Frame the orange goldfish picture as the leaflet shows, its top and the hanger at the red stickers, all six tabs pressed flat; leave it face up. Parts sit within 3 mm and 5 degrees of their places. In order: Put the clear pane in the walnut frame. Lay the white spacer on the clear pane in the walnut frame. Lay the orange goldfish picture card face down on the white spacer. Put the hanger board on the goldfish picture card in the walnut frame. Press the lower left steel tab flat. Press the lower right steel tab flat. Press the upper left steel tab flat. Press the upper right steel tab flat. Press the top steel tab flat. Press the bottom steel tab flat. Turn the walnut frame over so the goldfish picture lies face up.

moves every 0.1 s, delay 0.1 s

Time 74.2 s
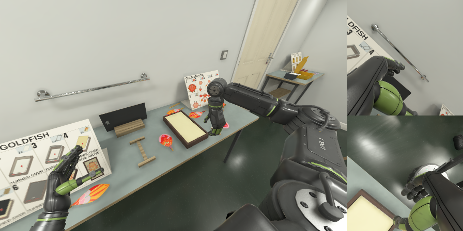C537 R544606368470587539556549433043t515518624i521576625m504576625r488576621l473579609e599561321 L427591309555490583582529450096t515512623i521394624m504394625r487393622l472396602e435635191

B532476498
B541469497
B547464496
B549463496
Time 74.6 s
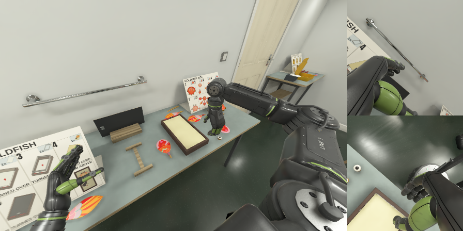C537 R543605368470587540556549434043t515518624i521576625m504576625r488576621l473579609e599561322 L427591309555490583582529450096t515512623i521394624m504394625r487393622l472396602e436635192

B549463497
B546465497
B540469497
B532475497
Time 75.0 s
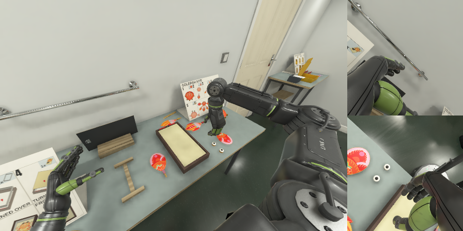C537 R544606367470587539556549433043t515518624i521576625m504576625r488576621l473579609e599561319 L427591308555491583582529450096t515512623i521394624m504394625r487393622l472396602e435635189

B522483498
B511492499
hold
hold
